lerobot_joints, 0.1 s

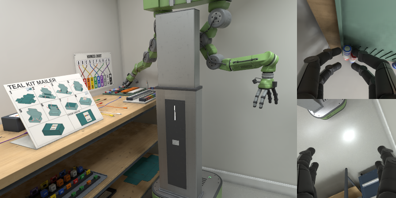R joints 98 -45 66 76 138 122 67, 40 -478 37, 0 0 -100, 89 -46 0, 126, tips 18 -74 147, 18 74 147, -18 74 147, -18 -74 147. L joints 57 40 6 30 -20 -47 -18, 382 832 37, 3 70 -71, -98 -10 -14, 21, tips 18 18 147, 18 -19 147, -18 -19 146, -18 19 147. Torso joints 816. Base. Camera -1335 -569 370, 82 54 -22, 54 -84 -5
{"right_j1.pos": 98.2, "right_j2.pos": -44.6, "right_j3.pos": 66.5, "right_j4.pos": 76.4, "right_j5.pos": 138.0, "right_j6.pos": 121.9, "right_j7.pos": 67.4, "right_grip.pos": 100, "right_thumb_x.pos": 18.4, "right_thumb_y.pos": -73.8, "right_thumb_z.pos": 146.7, "right_index_x.pos": 18.4, "right_index_y.pos": 73.7, "right_index_z.pos": 146.7, "right_middle_x.pos": -18.4, "right_middle_y.pos": 73.7, "right_middle_z.pos": 146.7, "right_ring_x.pos": -18.4, "right_ring_y.pos": -73.7, "right_ring_z.pos": 146.7, "left_j1.pos": 57.4, "left_j2.pos": 40.2, "left_j3.pos": 6.4, "left_j4.pos": 29.7, "left_j5.pos": -20.4, "left_j6.pos": -46.9, "left_j7.pos": -17.8, "left_grip.pos": 17, "left_thumb_x.pos": 17.9, "left_thumb_y.pos": 18.4, "left_thumb_z.pos": 146.5, "left_index_x.pos": 18.4, "left_index_y.pos": -18.6, "left_index_z.pos": 146.7, "left_middle_x.pos": -18.4, "left_middle_y.pos": -18.7, "left_middle_z.pos": 146.4, "left_ring_x.pos": -18.4, "left_ring_y.pos": 18.8, "left_ring_z.pos": 146.6, "t1.pos": 816.0, "forward.pos": 0.0, "left.pos": 0.0, "turn_left.pos": 0.0}

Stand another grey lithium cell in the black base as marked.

{"right_j1.pos": 98.2, "right_j2.pos": -44.8, "right_j3.pos": 66.5, "right_j4.pos": 76.5, "right_j5.pos": 137.9, "right_j6.pos": 121.9, "right_j7.pos": 67.5, "right_grip.pos": 100, "right_thumb_x.pos": 18.4, "right_thumb_y.pos": -73.8, "right_thumb_z.pos": 146.7, "right_index_x.pos": 18.4, "right_index_y.pos": 73.6, "right_index_z.pos": 146.7, "right_middle_x.pos": -18.4, "right_middle_y.pos": 73.6, "right_middle_z.pos": 146.7, "right_ring_x.pos": -18.4, "right_ring_y.pos": -73.6, "right_ring_z.pos": 146.7, "left_j1.pos": 57.5, "left_j2.pos": 40.4, "left_j3.pos": 6.2, "left_j4.pos": 29.4, "left_j5.pos": -20.5, "left_j6.pos": -46.7, "left_j7.pos": -17.8, "left_grip.pos": 12, "left_thumb_x.pos": 18.4, "left_thumb_y.pos": 14.3, "left_thumb_z.pos": 146.5, "left_index_x.pos": 18.4, "left_index_y.pos": -14.6, "left_index_z.pos": 146.7, "left_middle_x.pos": -18.4, "left_middle_y.pos": -15.7, "left_middle_z.pos": 146.4, "left_ring_x.pos": -18.4, "left_ring_y.pos": 14.8, "left_ring_z.pos": 146.6, "t1.pos": 816.0, "forward.pos": 0.0, "left.pos": 0.0, "turn_left.pos": 0.0}
